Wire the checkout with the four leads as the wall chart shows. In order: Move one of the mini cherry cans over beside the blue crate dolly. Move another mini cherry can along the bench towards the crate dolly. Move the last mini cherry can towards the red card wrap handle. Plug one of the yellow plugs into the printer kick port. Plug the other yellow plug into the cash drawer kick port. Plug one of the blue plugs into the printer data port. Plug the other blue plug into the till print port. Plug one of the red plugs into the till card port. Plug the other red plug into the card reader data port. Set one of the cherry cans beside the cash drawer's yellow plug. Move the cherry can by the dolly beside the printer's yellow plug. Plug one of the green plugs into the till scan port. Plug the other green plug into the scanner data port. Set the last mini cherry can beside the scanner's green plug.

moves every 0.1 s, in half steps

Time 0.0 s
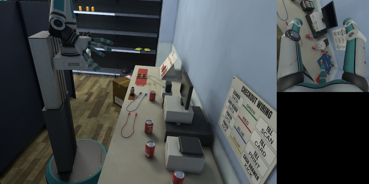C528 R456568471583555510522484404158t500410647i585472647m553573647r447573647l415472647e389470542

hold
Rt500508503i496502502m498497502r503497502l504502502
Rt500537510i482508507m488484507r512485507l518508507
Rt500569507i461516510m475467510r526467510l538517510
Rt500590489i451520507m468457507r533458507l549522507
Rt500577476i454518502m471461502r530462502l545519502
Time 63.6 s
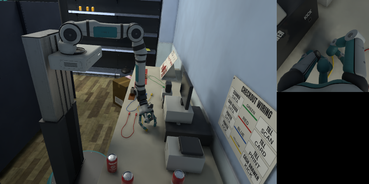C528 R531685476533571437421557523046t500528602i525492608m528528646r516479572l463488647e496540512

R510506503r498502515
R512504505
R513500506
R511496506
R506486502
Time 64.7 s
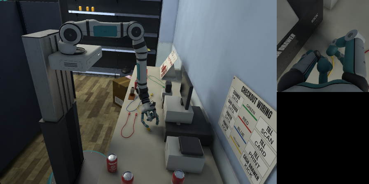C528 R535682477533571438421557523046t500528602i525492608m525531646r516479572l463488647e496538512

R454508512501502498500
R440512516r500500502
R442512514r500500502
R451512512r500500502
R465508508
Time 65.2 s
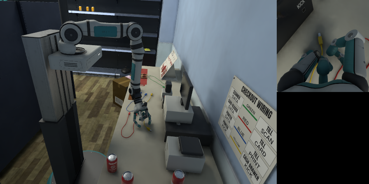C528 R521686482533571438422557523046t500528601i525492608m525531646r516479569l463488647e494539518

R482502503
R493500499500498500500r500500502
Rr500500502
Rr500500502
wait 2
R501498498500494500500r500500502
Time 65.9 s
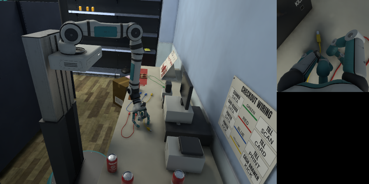C528 R520686482534571438421557523046t500528601i525492608m525531646r515479568l463488647e494540519

R504498498500488500500r500500502
R507498495500484500500r500500502
R507498495500484500500
R505498497500486500500
R504498498500490500500
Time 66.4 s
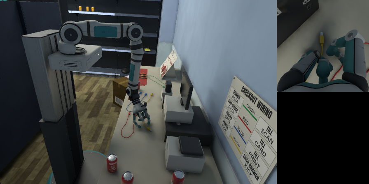C528 R522686482541571442419557512046t500528601i525492608m525531646r515480567l463488647e495540517

R501498498501494498500r500500502
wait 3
Rr500500502
Rr500500502
Rr500500502
hold
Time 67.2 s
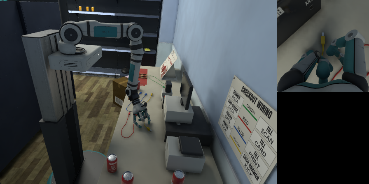C528 R522686482543571444419557510046t500529599i525492608m525531646r515480566l463488647e495540517

R497498495r500500516
R498494475r500500516
R497488453499500502500
R496486442r499501516
R496488442r499501516
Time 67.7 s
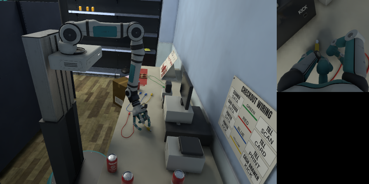C528 R522684472542571443418557510047t500528601i525492608m525531646r516478570l463488647e496538509

R497496456
R496506473
R493510486
R489510491500502500500l500502500
R488508490l498505500
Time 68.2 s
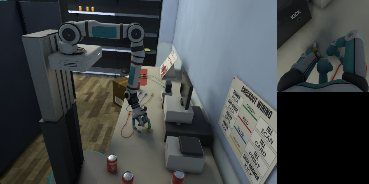C528 R521685467543571444419557511048t500528601i525492608m525531646r517478571l465483646e497539503

R485506487l497510500
R483502486l496513501
R483496489l495513502
R488488493l495513502
R491480495l496513501
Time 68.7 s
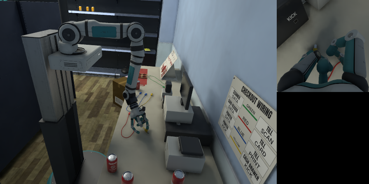C528 R518683465542571444419557511048t500528601i525492608m525531646r517478571l462492648e498538501

R493484496l496511500
R497494497l500502499
Rl503492498
Rl505487498
hold
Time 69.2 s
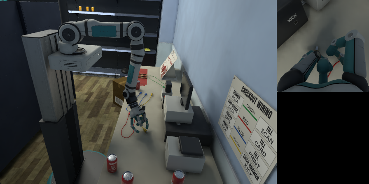C528 R518682464542571443418557511048t500528601i525492608m525531646r517478571l464488646e497536500

R499498502r500500502l500499500
R500504518l500501500
R504508539r500500502
R505512553r500500502
R507514558l500501500
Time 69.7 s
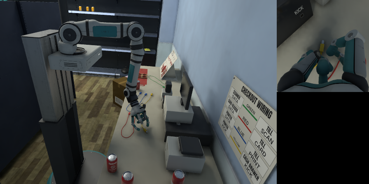C528 R519684474542571443418557511048t500528600i525492608m525531646r516478569l464488646e497538508

R505512548
R502508533r500500502
R500504516r500500502
Rr500500502
hold
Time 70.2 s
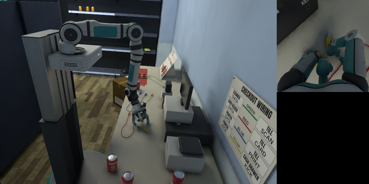C528 R520686480542571443418557511048t500529599i525492608m525531646r516478568l464489646e495540516

hold
Rr500500502
Rr500500502
Rr500500502
hold
R497498497
R494498495498506499500
R491498495500512497500r500500502
R489498494501514498500
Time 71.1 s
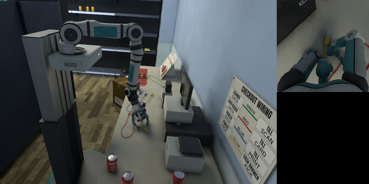C528 R519686479540570441419558514047t500529599i525492608m525531646r516478566l464489646e495540517

R488498493500516500500
R491498492500514500500
R493500496500510500500
Rr500500502
R497498497
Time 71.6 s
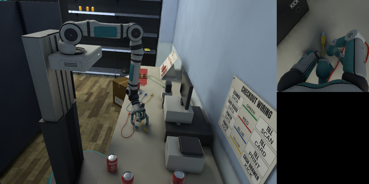C528 R517686478534570437421558522047t500529599i525492608m525531646r516478566l464489646e495540517

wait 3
Rm498500500r500500502l501500500
hold
Rm498499500l502500499
Rm498499500
hold
Rm498499499r500500502l502501499
hold
Rm499498499
Rm499498499l502501499
hold
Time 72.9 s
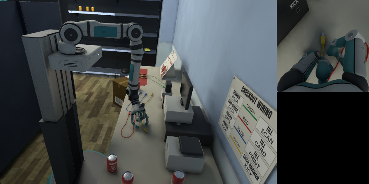C528 R517686478534570437421558522044t500529599i525492608m521528645r516479564l468490644e495540517

Rr500500502
Rm499499499l502500499
R500500497m499499499
R506502484503502500500m499499499l502500499
R512504473m499499499l502501499
R509508476m499499499r500500502
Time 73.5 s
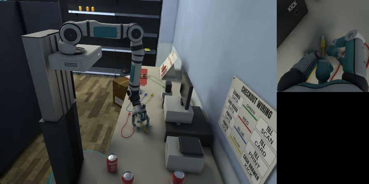C528 R519687475533571438422557524043t500529598i525492608m519527644r516479564l470490642e496540514

R504510485m499499499l502501499
Rm499498499
hold
Rl502500499
Rr500500502
R498502496r500500516l515505493
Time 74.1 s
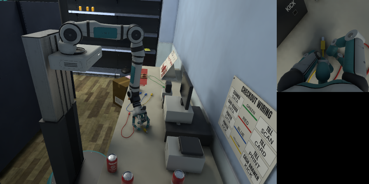C528 R520688474533571438422557523042t500529597i525492608m518525643r516479563l473491641e496542512

R499516494499500502500
R501528493r500500516l514505493
R499526494r499501516l512504494
R501520496r499501515l511504494
Rl510506494
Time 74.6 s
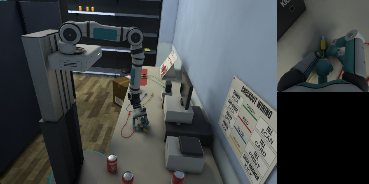C528 R520691473532571437421557523040t500529599i525492608m522514638r517477567l491495632e496546512

Rr499501514l509508494
Rl508509494
Rl508508494
Rl509505494
Rl509503493
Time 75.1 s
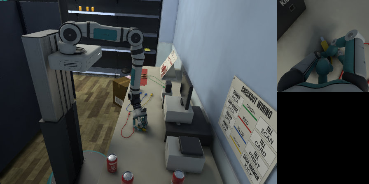C528 R520692473532571437421557523039t500529599i525492608m523511637r517477568l506506623e496546512

hold
hold
hold
hold
R497504497503500497500
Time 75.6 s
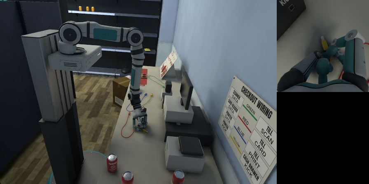C528 R520692473532570437421557523039t500529599i525492608m522511637r517477568l511507620e496546512

R495498496504500495500
R494490498
R494480501
R493468502
R493460505
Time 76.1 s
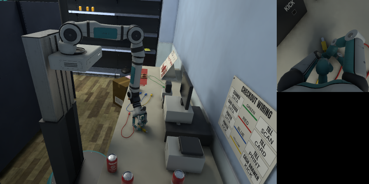C528 R520689473533571438422557523041t500529599i525492608m518522642r517477568l511507619e496542512

R493460505
R495464503
R499478502
R500492500
hold
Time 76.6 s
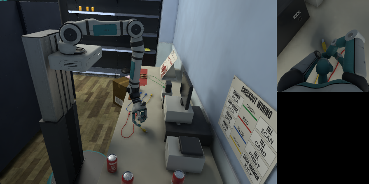C528 R519681475533571438422558524042t500529599i525492608m518524642r517477569l511507619e495535513

Rr499502514
Rm505507504l500497506
Rl489494513
Rl488494513
Rl487495512
Rl486495510
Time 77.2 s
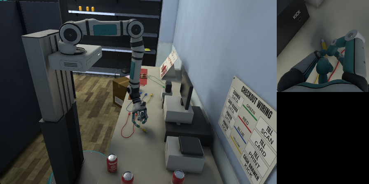C528 R519681475533571438422558524048t500529599i525492608m523531646r517477569l500501633e495535513

Rl487495508
Rl487496506
Rl487496505
Rl487496504
Rl487496504
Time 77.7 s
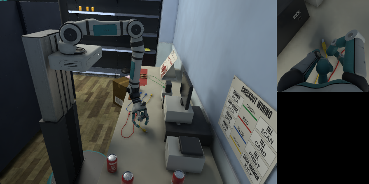C528 R519681475533571438422558524048t500529599i525492608m523531646r517477569l483495642e495535513

Rl487496503
Rl487496502
Rl489496501
R497498500r500500502l499499500
R492498509r500500502l498499500
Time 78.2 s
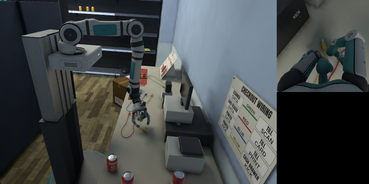C528 R519681475533571438422558524048t500529600i525492608m523531646r517477569l465489646e495535513

R488498518500498500500r500500502l498499501
R486498520r500500502l498499501
R489498514499500502500r500500502l498500500
R494500508r500500502l499500500
hold
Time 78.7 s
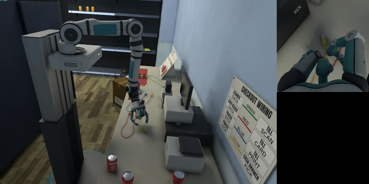C528 R517681479533571437421557523048t500529598i525492608m523531646r517477567l464488646e494535518

hold
Rr500500502
Rr500500502
Rr500500502
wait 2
R494504495500490500500
R489512491498480499500r500500502
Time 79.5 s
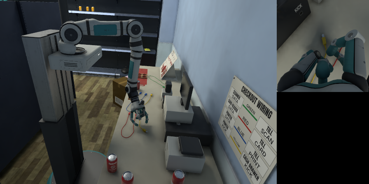C528 R516682479536571439420557519048t500529598i525492608m523531646r517477565l464488647e494535518

R487516487498476499500
R490518487500476500500
R489516488502480501500
R491510492503486500500
R495504496501492498500r500500502
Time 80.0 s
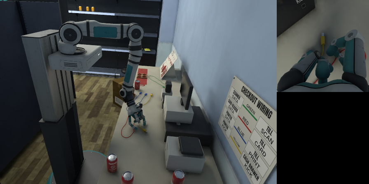C528 R514686477546571447418557505048t500529598i525492608m523531646r517477565l464488647e496540513

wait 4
Rm499500500r500500502l501500500
hold
Rm499499499l502500499
hold
Rm499498499l502501499
Rr500500502
Rm499498499l502501499
hold
Rm499499499
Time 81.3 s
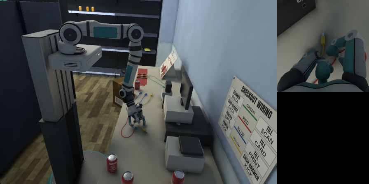C528 R514686477547570447418557504046t500529598i525492608m521528644r516477563l467489645e496541512

Rm499499499l502501499
Rm499499499r500500502
Rm499499499
R500498497m499499499l502500499
R507502488m499499499
R515504479m499499499l502500499
R514508480502502501500m499499499r500500502l502501499
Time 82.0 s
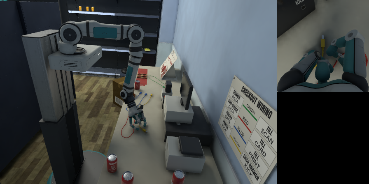C528 R517687474547571447418557504044t500530597i525492608m519526643r516477563l470490643e497541510

R509508489m499499499
R501504496m499499499l502501499
R498500499m499498499
hold
Rr500500502l502501499
R500502497m491488494r500500515l516505492
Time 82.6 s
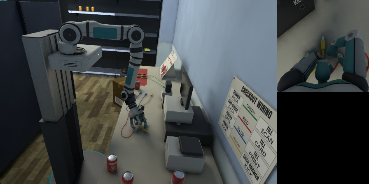C528 R517688473546571447418557505043t500530597i525492608m518525641r516477562l472491642e497542508

R501516496r500500515l516505492
R502530494498498499500m491488494r500500515l515505492
R499526494m492490494r499501514l512504493
R497516497m490493495l511505494
R497512497m487496495l509509494
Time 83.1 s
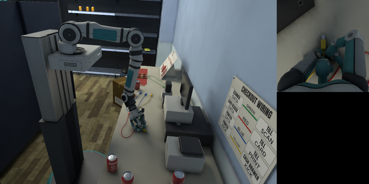C528 R518692473547570446418557504030t500529598i525492608m510505632r517476566l495494631e497547507

Rm485498495r499502513l507512494
R500508497501500498500m485498495l507514493
Rm485498494
hold
hold
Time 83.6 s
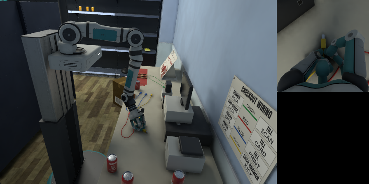C528 R518692473547571447418557504030t500529599i525492608m509504633r517476566l496495632e497547507

R500504497
R501498496502500501500
R497490497
R494480501
R493468502m488494492r499502514
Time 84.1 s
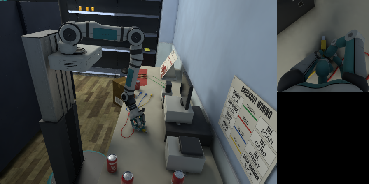C528 R518690473546571447418556505030t500529598i525492608m505509635r517476567l492500634e497544507

R495458503m488493492l511509490
R493458505m488493492
R493464502m487493491l511509490
R494478501l512509489
Rm487492491
